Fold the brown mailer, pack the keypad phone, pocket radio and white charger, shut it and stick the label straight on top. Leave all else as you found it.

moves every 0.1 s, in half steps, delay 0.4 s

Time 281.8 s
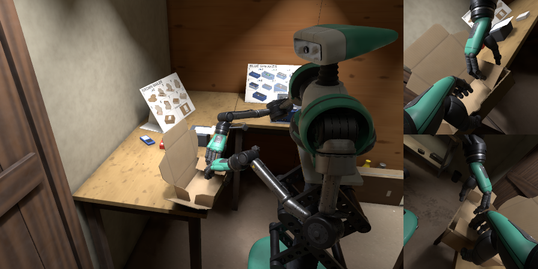C528 R516677510496600493462492408052t515517624i521583625m504585625r488577621l473578609e595640581 L515678481486598511577518439056t515488624i521417626m504418625r487417622l472415610e589659395

R504548514522502489500t501520495i500488499m500496501r501499500 L509472496
R505556516514500491500t503533489i500481498m500492501r501497500 L506450489
R506564519504500493500t503536487i499479498m500492501 L494438481
R507570520500498496500t503537487i499479498m500491501r500495499l500499500 L475454462498508499500
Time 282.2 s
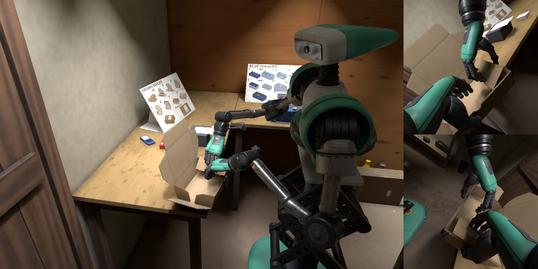C528 R516677509501600507462506408050t515519624i521584625m504584623r487578621l473573609e588640578 L516678481486598511577518439057t515489624i521417626m504417625r487417622l472415610e589659395

R507574520497498496500l500499500 L461480442499516497500
R493504501501500498500r500495499 L494506506501498498500
R491502500506500497500t503533489
Rt503530490i500481498
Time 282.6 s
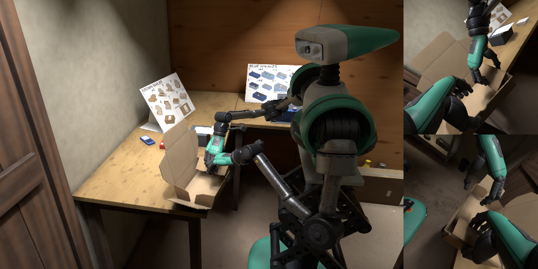C528 R515678509500600508462507408048t516521624i521584624m505583622r488578621l473580609e588640578 L517668478485598511577518439057t515489624i521417626m504417625r487417622l472415610e587658394

Rt502526490i500481497m500489499r500497500l500497500
Rt501521493i500483498m500490499r500498500
R501514503t501515496i500486499m500492500r500499501 L497500501
R501512503t500510498i500490500m500494500
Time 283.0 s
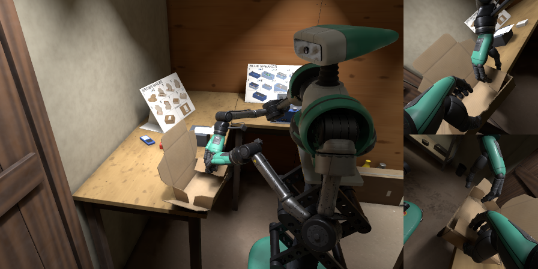C528 R514677509497600502463500407037t516529623i521580625m504582624r488574621l472579609e590640579 L516667476486598511576518438057t515489624i521417626m504417625r487417622l472415610e586657392

Rt500505499i500493500m500496500
R502510505t500503500i500495500
R503508504t500504499i500494500
R501508503t500506499i500493500
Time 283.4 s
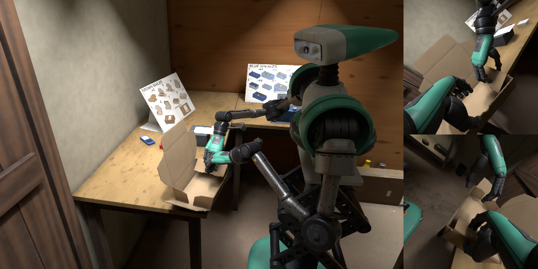C528 R514676509497600502463501407037t516529623i521580625m504582624r487573621l472577609e590640579 L516666476486598511576518438057t515489625i521417626m504417625r487417622l472415610e586657392

Rt500508498m500495500
Rt500509498i500492499l500499500
Rt500511497i500491499r500499500
Rt500512497m500495500 Lt500506501i500492499m500497500r500499500
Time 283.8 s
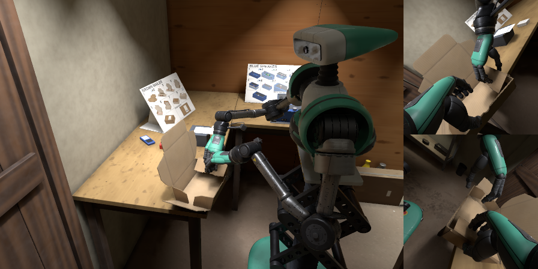C528 R514676509497600503463502407039t516527624i521580625m504581625r487573621l472577609e589640579 L516666477486598511576518438057t515489625i521417626m504417625r487417622l472415610e585657393

Rt501513497i500490499m500494500 Lt499521499i500477495m500484498r500491499l500496499
Rt501514496m500494499 Lt499535492i500462487m500468492r500478497l499486495
Rt501515495i500489498 Lt500536485i500464484m500459485r500466491l499474488
Rt501517495i500488498m500493499r500499500 Lt500528484m500470487r501467488l498469480
Lt499515488i500488491r500473486l499477482
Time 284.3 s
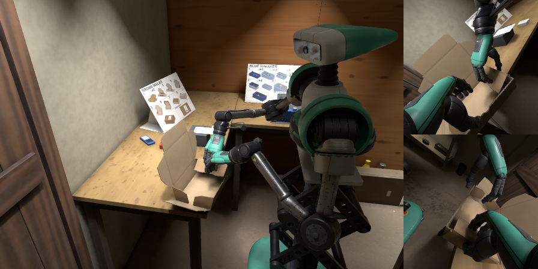C528 R514676509498600503463502407038t516527624i520579625m504581625r487573622l472576609e589640579 L516666477486598511576518438059t515490625i521416626m504417625r487417622l472415610e585657393

Rt501519494i500487498 Lt501506494i500495496m500493495l500488488
Lt501502497m500496497
Rt501520494m500492499 L496502498500498500500t501499500i500501501m500499499r500499500
R502508505501500498500t501511497i500491499m500495499r500502500l500502500 L480504482498488499500m500501501r500501501
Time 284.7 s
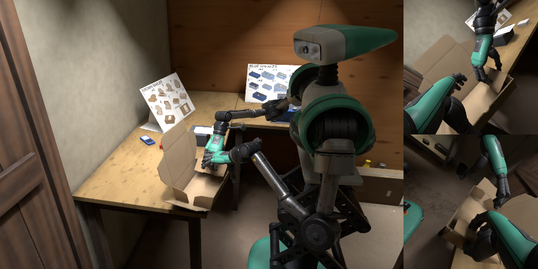C528 R514676509498600503463502407037t516527624i520579625m504581625r487573622l472576609e589640579 L516666477486598511576518438096t515530613i521375611m504377613r487385614l471390599e585657393

R502508505498502499500t500496500i500498500m500499500r500507500l500506500 L460506465498478499500l499497496
R503506504494500499500t499484501i501503500m500502500r500507500l500508500 L449508455501470498500
R503504504489500499500t499482500i501504500r500509500l500507500 L444510452499468497500
R502502505486500501500t500485500i501505500m500503500l500504500 L444510452498466499500l499497496
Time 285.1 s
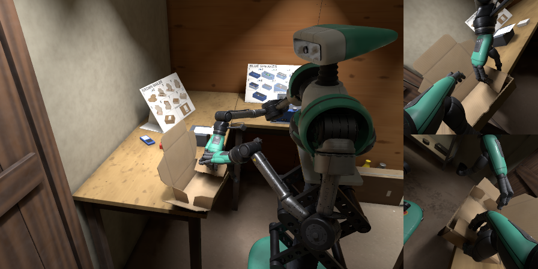C528 R514676509498600503463502407037t516528624i520579625m504581625r487573622l472576609e589640579 L516666476486598511577518438096t515536607i521371607m504370609r487370605l471381590e586657393

R502500505485500503500t500494500m500502501 L448510454498468499500
R503498504487502502500t500499500i500501500 L460522465498476499500
R502498501490502501500 L470534479500486500500l499497496
L482540491499492502500
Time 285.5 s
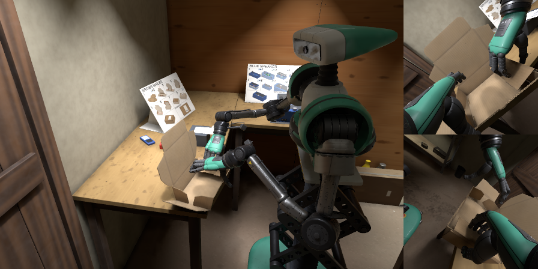C528 R515676509497600498462497407050t515516624i521581625m504582625r487580622l472583609e591640580 L506668467486599508588516455096t515534608i521372608m504372610r487371606l471380589e585658394

Rm500499500 L492538498
L499524502
hold
Rm500498500
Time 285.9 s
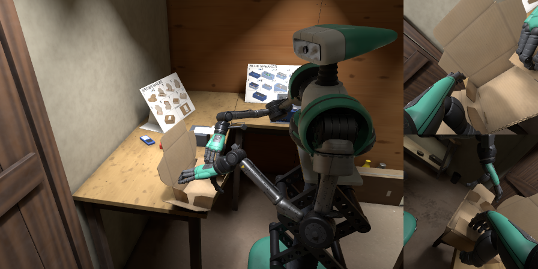C528 R515676510495599488462488408059t515510624i521584625m504584625r487583622l472585609e595641581 L496673460485599505594515471096t515534608i521372608m504372610r487371606l471379589e585659396

hold
hold
hold
Rm500498500
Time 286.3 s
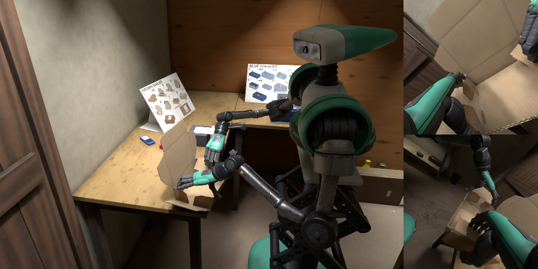C528 R515676509495599488462487408058t515510624i521583625m504584626r487583622l472585609e595641581 L495678460485599504595516473096t515534608i521372608m504372610r487371606l471379588e587659396

R501500503 L502500501
hold
Rm500497499
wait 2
Rm500498500
hold
R500498500 L499502502
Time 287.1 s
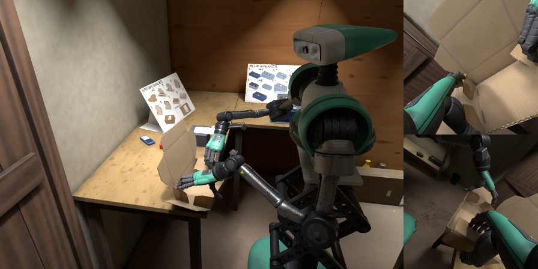C528 R515676510495599488462487408058t515510624i521583625m504583625r487583622l472585609e595641581 L496678460485599504595516473096t515534608i521372608m504372610r487371606l471379588e587659396

R501494498 L498506504
R499490497 L497508505
R498490499m500499500 L497510505
R500494500 L497512505
R499498502m500501501 L498510504500500500500t502498502
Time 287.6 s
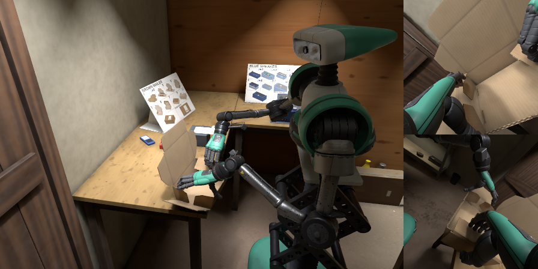C528 R515676510495599488462487408057t515510624i521583625m504582625r487583622l472585609e595641581 L496678460485599504595516473096t515535608i521372608m504372610r487371606l471379588e587659396

hold
R497500501 Lt503498502
Rm500501500 Lt504498502
L497506501t503499501i500505504m500506505r500506505l501506506
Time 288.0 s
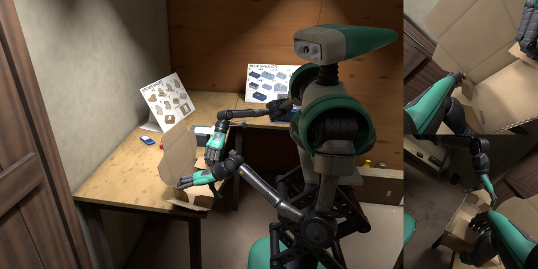C528 R515674509495599488462487408057t515510624i521583625m504581625r487583622l472585609e595640581 L495679461485599504595515472096t513536607i521372608m504372610r487371606l471379588e586659397

Rm500501500 L495502502t502499501i500510509m500511509r500512509l501511510
L495500502500498500500i500511509m500512509r500513509l501512510
Rm500501500 L497500501i500512508m500513508r500512509l500510508
L501504498500500500500i500513508m501514508r500512507
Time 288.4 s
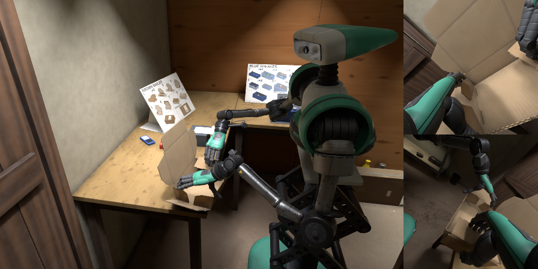C528 R515674509495599488462487408057t515510624i521583625m504582626r487583622l472585609e595640581 L495679461486599504595514472096t513535607i521372608m504372610r487371606l471379588e586659397

L501504498t501498502i500506504m501506503r500504502l500497498
Lt500494504i500500499m501501498
Lt500490507i500501499m500503500r500501501l500499499
L498504499m500503501l500502501
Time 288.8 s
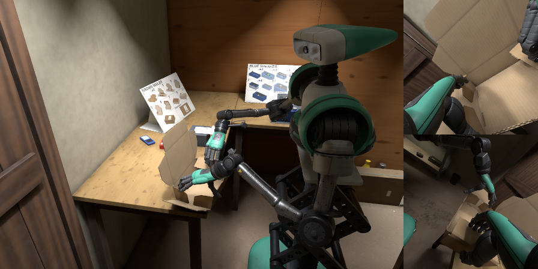C528 R515674509495599488462487408058t515510624i521583625m504583625r487583622l472585609e595640581 L495678461485599504595515473096t514535608i521385619m503382619r487385617l472394601e585659398

hold
Lt500496502i500501501l500501501
L501504498t500497502i500502501m500505502r500502501l500501501
Ll500502501
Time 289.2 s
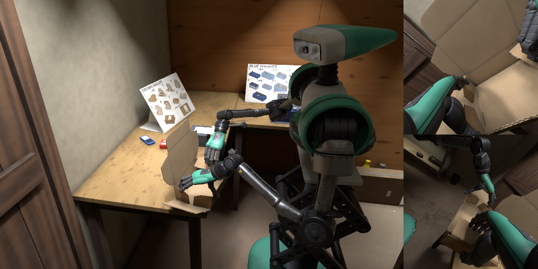C528 R515674509495599488462487408058t515510624i521583625m504583625r487583622l472585609e595640581 L495678461485599504595515472096t515530613i521389621m504384619r487389619l472392600e585659398

Lt500496502i500503502m500506503r500502501l500502502
Lt500495502i500503502m500507503r500502500
Lt500494502i500504502m500507503l500501501
Lt500493503i500505502m500509503r500503500l500502501
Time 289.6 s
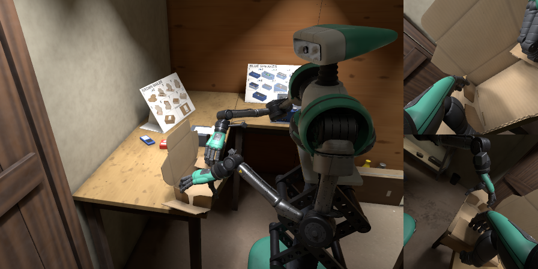C528 R515674509495599488462487408058t515510624i521583625m504583625r487583622l472585609e595640581 L495678461485599504595516472096t515524616i521391622m504384620r488392621l472394601e585659397

Lt500492503i500505502m500509503
Rm500499500 Lt500491503i500507502m500511504r500504500l500502501
Lt500489503i500507502m500511504r500504500l500502501
Lt500489503i500506502r500504500l500503502
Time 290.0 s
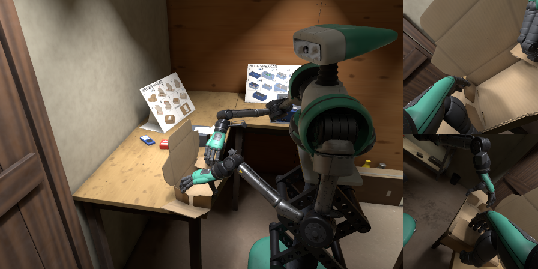C528 R515674509495599488462487408058t515510624i521583625m504583625r487583622l472585609e595640581 L495678461485599504595516472096t515519618i521395624m504386621r488395622l472397603e586659397

Lt500489503i500505501m500510502r500503500
Lt500492502l500502501
Lt500494502i500501500r500502500l500502501
Lt501503500i500493498m500504500r500498500l500499499
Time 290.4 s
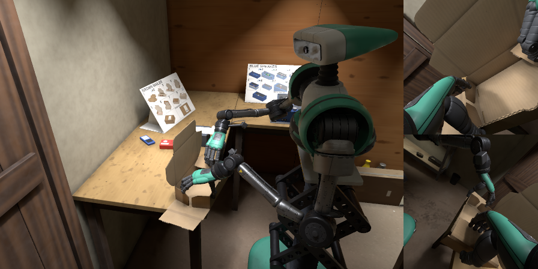C528 R515674509495599488462487408058t515510624i521583625m504583625r487583622l472585609e595640581 L495677461485599504595516472096t515511621i521403626m504392624r488399622l472399604e585659397

Lt501504501i500488497m500495500r500492500l500494497
Lt501508499i500488497m500493499r500491500l500493496
Rm500501500 Lt501507498
Lt501506498
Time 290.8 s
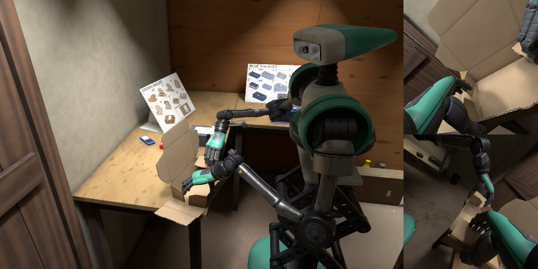C528 R515674509495599488462487408058t515510624i521583625m504583625r487583622l472585609e595640581 L495678461486599504595515472086t514504624i521406627m504400626r488402622l472402605e585659397

Lt501503499
L501502498t500500501
L504504497
L505504498t499498501
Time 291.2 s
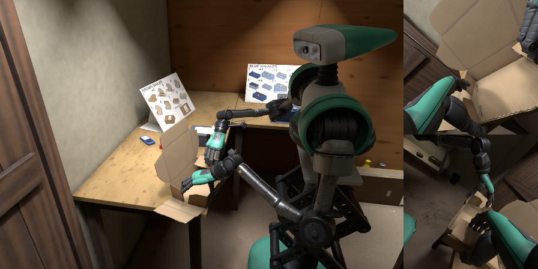C528 R515674509495599488462487408058t515510624i521583625m504583625r487583622l472585609e595640581 L495678461486599504595515472096t515513623i521393624m504394625r488393622l472397603e585659397

L503502499
Lt500498501
hold
hold
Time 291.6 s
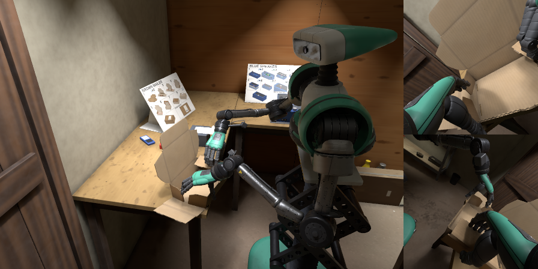C528 R515674509495599488462487408058t515510624i521583625m504583625r487583622l472585609e595640581 L495679460486599504595514472096t515515622i521393624m504394625r488393622l473397603e586659397

Rm500500501 L501500498
L502502496
L504506497
R500500500 L505508498
L505510498
L504508497
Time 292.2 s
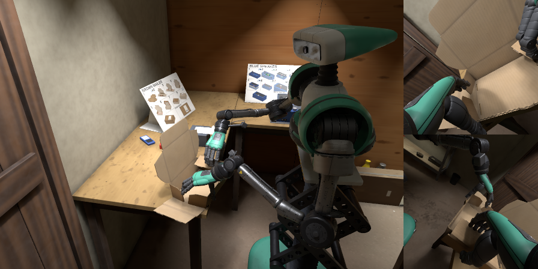C528 R515674509495599488462487408058t515510624i521583625m504583625r487583622l472585609e595640581 L495679460486599504595514472096t515512623i521393624m504394625r488393622l473397603e586659397

L504506497
L503504499
hold
Rm500500499
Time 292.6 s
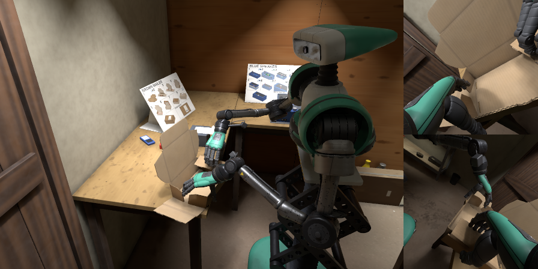C528 R515674509495599488462487408058t515510624i521583625m504583626r487583622l472585609e595640581 L496681460486599504595515472096t515512623i521393624m504394625r488393622l473397603e588659396

hold
hold
hold
hold
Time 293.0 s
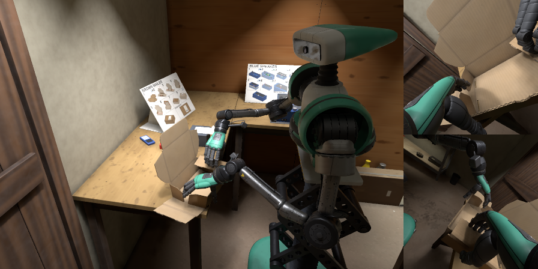C528 R515674509495599488462487408058t515510624i521583625m504583626r487583622l472585609e595640581 L497682459486599504595515472096t515512623i521393624m504394625r488393622l473397603e589659396

Li500501500
Ll499499499
hold
Rm500499501 Lr500501500
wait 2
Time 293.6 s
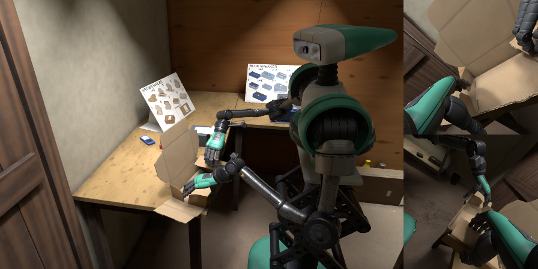C528 R515674509495599488462487408058t515510624i521583625m504583625r487583622l472585609e595640581 L497682459486599504595515472096t515512623i521394624m504394625r488393622l473397603e589659396

L500496500i500501501m500502501l500499500
L501486498t500494501i500511501m500508500r500506500l500506503
L504472497t500489501i500517501m500513500r500511500l500511505
L503456499t500488501m500512500r500512500l500508504
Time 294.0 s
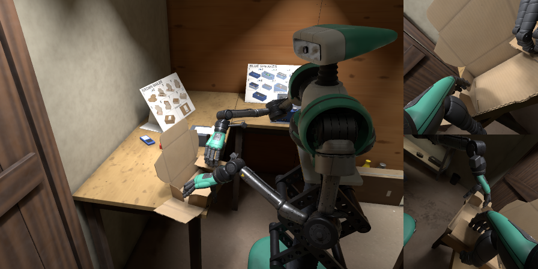C528 R515674509495599488462487408058t515510624i521583625m504583626r487583622l472585609e595640581 L497682459486599504595515472096t515512623i521394624m504394625r488394622l472399604e588659396

L500446500t500487500i500511500m500513500r500512500l500509503
L498448499t499487500i500512500m500512500r500512500l500510501
L498456499500502500500t499487500i500513500m500512500r500512500l500512501
L495474502498514504500t500487500i500512500m500512500r500512500
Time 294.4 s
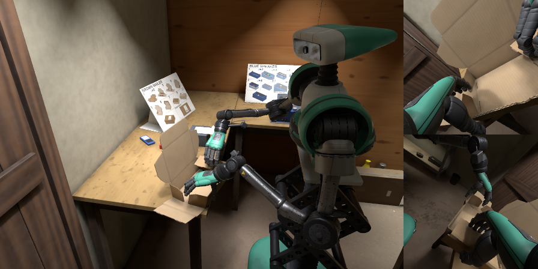C528 R515674509495599488462487408058t515510624i521583625m504583626r487583622l472585609e595640581 L497678459486599504595515472084t515504624i521408625m504403625r488402622l472406607e588659396

L489492503496528507500t500489500i500505500m500512500r500512500l500509499
L485500503496536507500t500490500i500505500m500506500r500511500l500503500
Rm500500499 L485500503496538507500t500498500i500503500m500505500r500505500l500504500
L485498503495536509500t500497500i500503500m500503500r500503500l500502500
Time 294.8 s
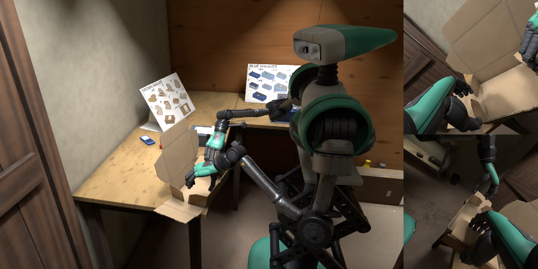C528 R515674509495599488462487408058t515510624i521583625m504583626r487583622l472585609e595640581 L497667459485599504594515471054t515489624i521422625m504418625r488416622l473419610e584659397

L487500502495536509500i500501500m500501500
L487500502495536509500t501490498i500504499m500502499
L485498503495536509500t500499500i500499500m501500500
L485498503496538507500t501494499i500503500m500502500
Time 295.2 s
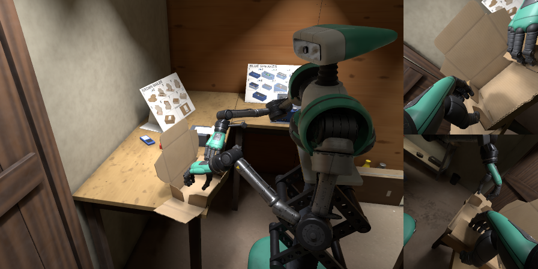C528 R515674509495599488462487408058t515510624i521583625m504583625r487583622l472585609e595640581 L494667460481598505582518447037t515480624i521428625m504427625r488427622l473425610e580655390

L485500503496538507500t500503501i500499501m500500501
Rm500499501 L486500501496536507500
L487500502495536509500
L487500502495536509500i500499500
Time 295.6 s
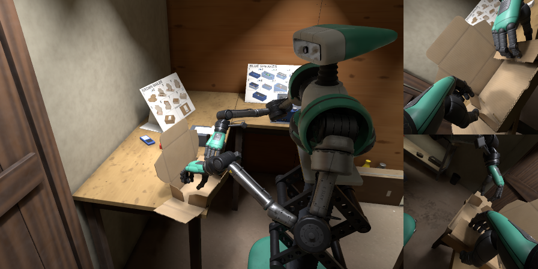C528 R515674509495599488462487408058t515510624i521583625m504583625r487583622l472585609e595640581 L490667461476597507564521426031t515475624i521430625m504429625r488428622l473427609e575650384

L485500503496536507500e474488502
L485500503496536507500
L485498503495538509500
L486498501495538509500
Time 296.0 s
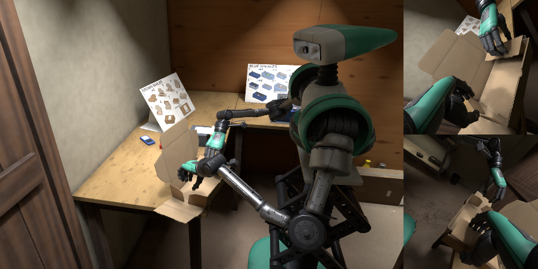C528 R515674509495599488462487408058t515510624i521583625m504583625r487583622l472585609e595640581 L487667461473596510539521410032t515477624i521430626m504429625r488428622l473427609e569645380

L486500501495536509500
L485500503495536509500
L485500503494536508500
L485500503494536508500
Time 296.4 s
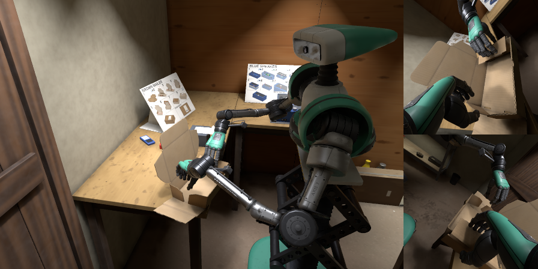C528 R515674509495599488462487408058t515510624i521583625m504583626r487583622l472585609e595640581 L484666462471594515512519403033t515477624i521429626m504429626r488428622l473427609e563642380

L485500503496536507500
L485498503496536507500
L485498503494536508500
L485500503494538508500
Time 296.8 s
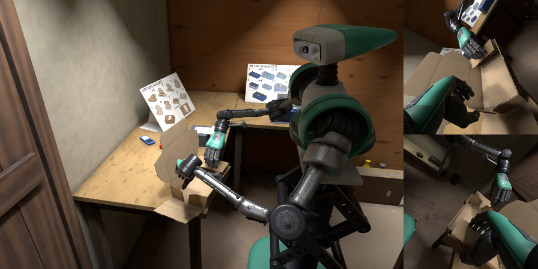C528 R515674509495599488462487408058t515510624i521583625m504583626r487583622l472585609e595640581 L481666463470593520484516402033t515477624i521429626m504429626r488428622l473427609e556640383

L485502503494538508500
L485506503495536509500
L486514501496532507500
L490534501495520504500
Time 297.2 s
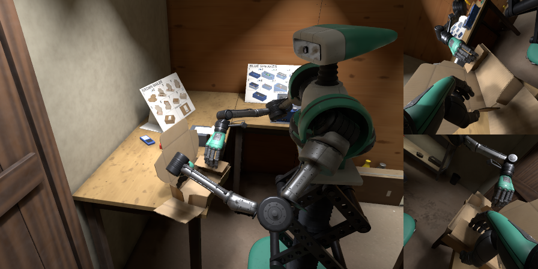C528 R515674509495599488462487408058t515510624i521583625m504583626r487583622l472585609e595640581 L478666464470592524461511409033t515477624i521429626m504429626r488428622l473427609e549638389

Rm500500499 L496550500497508501500
L500556500
L501550498
L502530501499500502500
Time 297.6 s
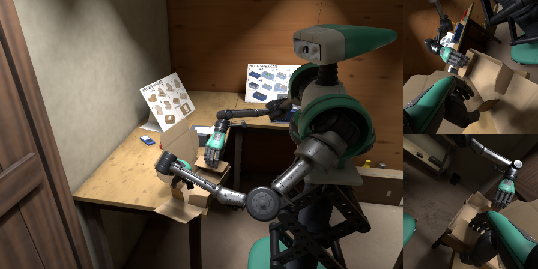C528 R515674509495599488462487408058t515510624i521583625m504583626r487583622l472585609e595640581 L475668464472591529437506422033t515477624i521429626m504429626r488428622l473427609e542635395

L502510501
hold
Rm500499501
Lt500497500i500503500m500503500r500503500l500503500
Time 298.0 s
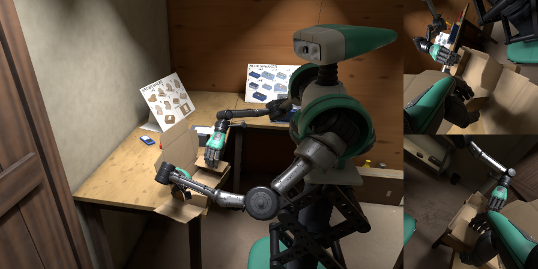C528 R515674509495599488462487408058t515510624i521583625m504583625r487583622l472585609e595640581 L474680464473592529434505425033t515477624i521429626m504429626r488428622l473427609e542637398

L499498497t500495500i500506500m500505500r500505500l500505500
Lm500506500r500505500
L499498497t500495500i500506500m500506500r500505500l500505500
Lt500496500i500506500m500506500r500505500l500505500
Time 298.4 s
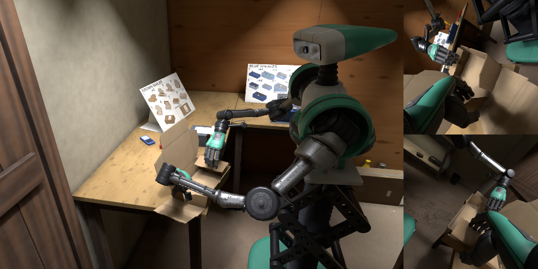C528 R515674509495599488462487408058t515510624i521583625m504583625r487583622l472585609e595640581 L474680464472592529434504425033t515477624i521429626m504429626r488428622l473427609e543637398

Lt500496500i500506500m500506500r500505500l500505500
Lt500496500i500506500m500506500r500505500l500505500
Lt500496500i500506500m500506500r500505500l500505500
Lt499496500i500506500m500506500r500505500l500505500
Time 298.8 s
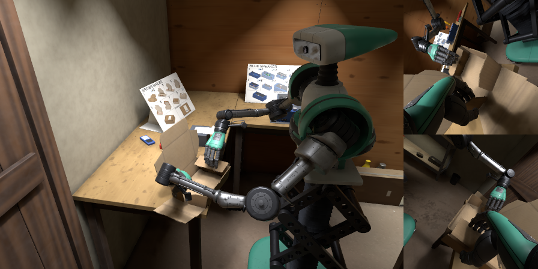C528 R515674509495599488462487408058t515510624i521583625m504583625r487583622l472585609e595640581 L474680464472592529434504425020t515471624i521436626m504436626r488434622l472432609e543637398

Lt499495500i500506500m500506500r500505500l500505500
L502500501500496500500t500495500i500506500m500505500r500505500l500505500
L507502504502486505500t500495500r500505500l500506500
L512504507502476513500t501496499i500503499m500502499r500508500l500508500
